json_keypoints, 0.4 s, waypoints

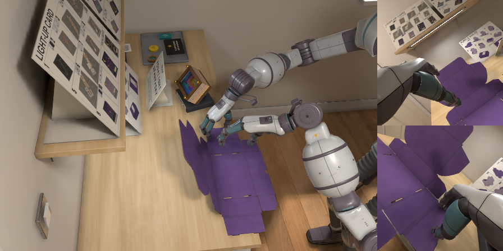R 669 -235 823, 0 0 -100, 94 35 0, 60, tips 22 18 153, 30 98 154, 6 99 154. L 658 80 1078, 37 -5 -93, -92 13 -37, 94, tips 55 -13 155, 30 -130 153, 6 -125 153. Base. Camera 945 945 2063, -9 -70 -71, -99 12 1
{"right": {"points": [669.1, -235.2, 942.8, 631.6, -249.1, 822.8, 706.7, -220.8, 822.9], "thumb": [21.9, 17.6, 153.2], "index": [30.0, 97.6, 154.4], "middle": [5.9, 99.0, 154.4]}, "left": {"points": [613.9, 85.7, 1189.7, 605.9, 87.2, 1057.1, 710.9, 72.4, 1099.8], "thumb": [55.2, -12.8, 155.4], "index": [30.3, -130.4, 153.0], "middle": [6.1, -124.7, 152.5]}, "base": [0.0, 0.0, 0.000]}

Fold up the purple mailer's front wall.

{"right": {"points": [668.9, -233.5, 929.9, 631.3, -247.4, 810.4, 703.6, -220.6, 809.4], "thumb": [20.9, 20.6, 153.2], "index": [29.9, 100.6, 154.3], "middle": [6.0, 97.0, 154.5]}, "left": {"points": [615.0, 84.7, 1188.8, 595.3, 87.7, 1051.6, 723.1, 69.8, 1103.3], "thumb": [22.4, 14.0, 151.8], "index": [30.1, -130.0, 153.1], "middle": [5.5, -128.9, 154.0]}, "base": [-0.1, 0.2, 0.000]}
